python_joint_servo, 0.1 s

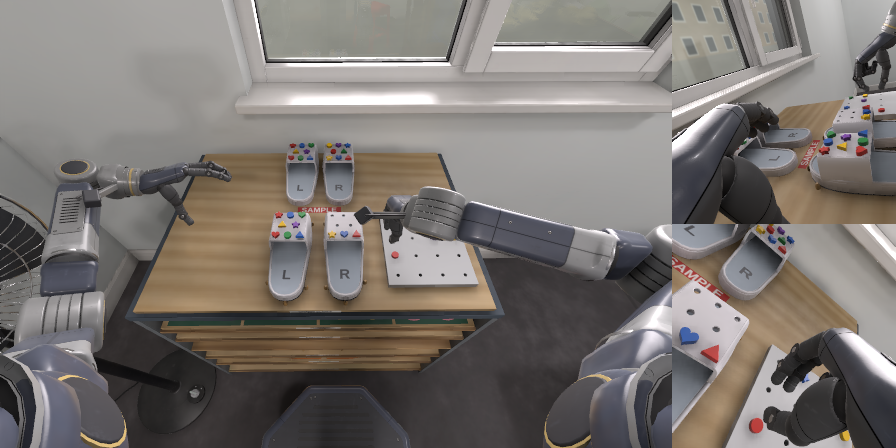R joints 46 76 -97 114 38 -77 73, 479 -131 117, 2 1 -100, 100 0 2, 22, tips 16 28 125, 23 65 125, 6 66 126, -10 40 66, -21 39 60. L joints 49 58 -38 43 105 -99 -65, 543 297 157, -8 -65 -76, -52 68 -53, 96, tips 15 23 117, 21 -116 118, 4 -117 119, -12 -117 115, -28 -114 95. Torso joints 542. Base. Head 0 52. Camera 109 0 622, 61 0 -79, 0 -100 0
right.servo_j([0.807, 1.326, -1.686, 1.992, 0.667, -1.337, 1.279])
right.gripper.move(0.022)
right.move_thumb(0.016, 0.028, 0.125)
right.move_index(0.023, 0.065, 0.125)
right.move_middle(0.006, 0.066, 0.126)
right.move_ring(-0.010, 0.040, 0.066)
right.move_little(-0.021, 0.039, 0.060)
left.servo_j([0.848, 1.008, -0.665, 0.745, 1.835, -1.733, -1.143])
left.gripper.move(0.096)
left.move_thumb(0.015, 0.023, 0.117)
left.move_index(0.021, -0.116, 0.118)
left.move_middle(0.004, -0.117, 0.119)
left.move_ring(-0.012, -0.117, 0.115)
left.move_little(-0.028, -0.114, 0.095)
torso.move(0.542)
base.move(0.000, 0.000, 0.000)
head.move(-0.003, 0.906)

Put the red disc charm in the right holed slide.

right.servo_j([0.901, 1.276, -1.782, 2.006, 0.585, -1.260, 1.268])
right.move_thumb(0.015, 0.029, 0.124)
right.move_middle(0.006, 0.065, 0.126)
left.servo_j([0.847, 1.009, -0.665, 0.742, 1.834, -1.733, -1.144])
left.move_index(0.021, -0.117, 0.117)
